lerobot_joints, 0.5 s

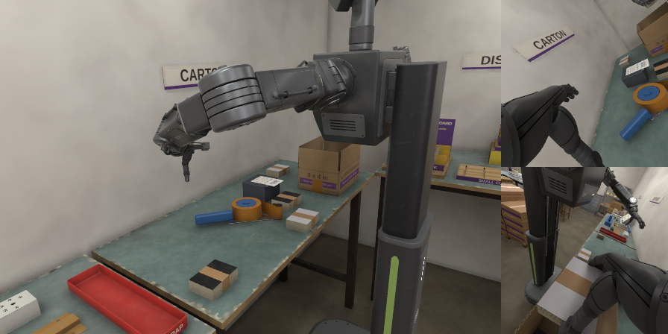R joints 27 101 -41 120 133 -81 -71, 264 -343 281, -36 -4 -93, -3 100 -3, 81, tips 13 -16 100, 18 93 102, 3 93 104, -10 93 100, -23 87 86. L joints 59 94 -78 116 137 -28 -66, 434 313 252, 22 -26 -94, -60 72 -35, 81, tips 12 29 91, 18 -107 92, 3 -108 94, -11 -108 90, -25 -103 72. Torso joints 820. Base. Camera -259 926 531, 58 -76 -30, -80 -59 -4
{"right_j1.pos": 27.4, "right_j2.pos": 101.3, "right_j3.pos": -41.2, "right_j4.pos": 119.6, "right_j5.pos": 133.0, "right_j6.pos": -80.7, "right_j7.pos": -70.9, "right_grip.pos": 100, "right_thumb_x.pos": 13.5, "right_thumb_y.pos": -16.1, "right_thumb_z.pos": 100.2, "right_index_x.pos": 17.8, "right_index_y.pos": 93.1, "right_index_z.pos": 101.6, "right_middle_x.pos": 3.3, "right_middle_y.pos": 92.8, "right_middle_z.pos": 103.6, "right_ring_x.pos": -10.1, "right_ring_y.pos": 93.2, "right_ring_z.pos": 100.0, "right_little_x.pos": -23.5, "right_little_y.pos": 86.9, "right_little_z.pos": 86.1, "left_j1.pos": 58.7, "left_j2.pos": 93.8, "left_j3.pos": -78.4, "left_j4.pos": 115.6, "left_j5.pos": 137.3, "left_j6.pos": -27.8, "left_j7.pos": -66.1, "left_grip.pos": 100, "left_thumb_x.pos": 12.4, "left_thumb_y.pos": 28.9, "left_thumb_z.pos": 91.5, "left_index_x.pos": 17.8, "left_index_y.pos": -107.0, "left_index_z.pos": 92.0, "left_middle_x.pos": 3.4, "left_middle_y.pos": -108.1, "left_middle_z.pos": 93.5, "left_ring_x.pos": -10.5, "left_ring_y.pos": -108.3, "left_ring_z.pos": 90.1, "left_little_x.pos": -25.3, "left_little_y.pos": -103.3, "left_little_z.pos": 72.3, "t1.pos": 819.7, "forward.pos": 0.0, "left.pos": 0.0, "turn_left.pos": 0.0}

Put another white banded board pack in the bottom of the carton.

{"right_j1.pos": 27.4, "right_j2.pos": 102.1, "right_j3.pos": -39.4, "right_j4.pos": 119.8, "right_j5.pos": 134.3, "right_j6.pos": -81.8, "right_j7.pos": -70.2, "right_grip.pos": 100, "right_thumb_x.pos": 8.5, "right_thumb_y.pos": -6.1, "right_thumb_z.pos": 102.2, "right_index_x.pos": 17.6, "right_index_y.pos": 78.6, "right_index_z.pos": 105.5, "right_middle_x.pos": 3.4, "right_middle_y.pos": 85.5, "right_middle_z.pos": 105.4, "right_ring_x.pos": -10.1, "right_ring_y.pos": 86.2, "right_ring_z.pos": 101.9, "right_little_x.pos": -23.6, "right_little_y.pos": 86.6, "right_little_z.pos": 85.9, "left_j1.pos": 52.3, "left_j2.pos": 94.6, "left_j3.pos": -70.5, "left_j4.pos": 116.2, "left_j5.pos": 137.2, "left_j6.pos": -28.6, "left_j7.pos": -64.5, "left_grip.pos": 100, "left_thumb_x.pos": 12.2, "left_thumb_y.pos": 28.4, "left_thumb_z.pos": 91.1, "left_index_x.pos": 17.7, "left_index_y.pos": -107.0, "left_index_z.pos": 91.9, "left_middle_x.pos": 3.4, "left_middle_y.pos": -108.1, "left_middle_z.pos": 92.8, "left_ring_x.pos": -10.5, "left_ring_y.pos": -108.3, "left_ring_z.pos": 90.2, "left_little_x.pos": -25.3, "left_little_y.pos": -103.5, "left_little_z.pos": 72.4, "t1.pos": 856.1, "forward.pos": -0.1, "left.pos": -0.1, "turn_left.pos": 0.0}
